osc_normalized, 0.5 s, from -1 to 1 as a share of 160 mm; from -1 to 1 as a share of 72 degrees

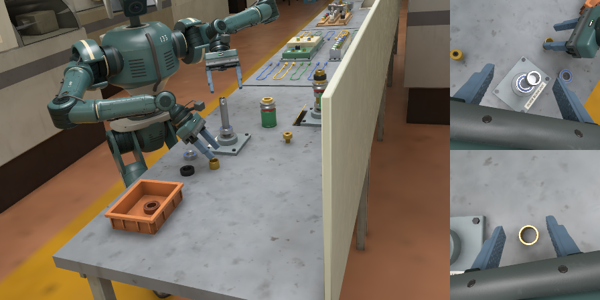R 552 -33 62, 44 42 -80, 69 -73 0, 59. L 442 110 207, 55 -28 -79, -47 -88 -1, 84. Base. Camera 1579 -593 617, -78 46 -43, 55 83 -11

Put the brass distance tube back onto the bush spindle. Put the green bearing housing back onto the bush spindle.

[0.000, 0.002, -0.001, 0.000, 0.000, 0.000, -0.07, -0.106, 0.694, -0.149, -0.003, -0.002, 0.157, -0.53, 0.000, 0.000, 0.000]
